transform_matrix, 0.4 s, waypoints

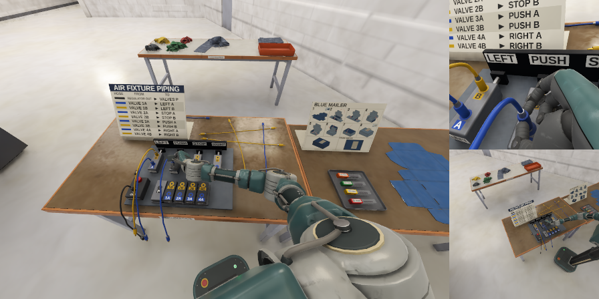R 623 47 927, 33 66 -68, 90 -42 3, 2, tips 18 35 106, 18 60 109, 6 44 67, -10 40 60, -19 36 57. Base. Head -23 50. Camera 122 -33 1561, 59 -25 -77, -39 -92 0
matrix: 0.266 0.905 0.333 0.623 0.623 -0.425 0.657 0.047 0.736 0.033 -0.677 0.927; gripper: 0.002; thumb: 0.018 0.035 0.106; index: 0.018 0.060 0.109; middle: 0.006 0.044 0.067; ring: -0.010 0.040 0.060; little: -0.019 0.036 0.057
base: 0.000 0.000 0.000
head: -0.398 0.880

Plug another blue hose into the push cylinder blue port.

matrix: 0.271 0.904 0.330 0.622 0.625 -0.426 0.654 0.046 0.732 0.029 -0.680 0.920; gripper: 0.000; thumb: 0.021 0.058 0.091; index: 0.023 0.037 0.092; ring: -0.010 0.040 0.061
head: -0.397 0.878
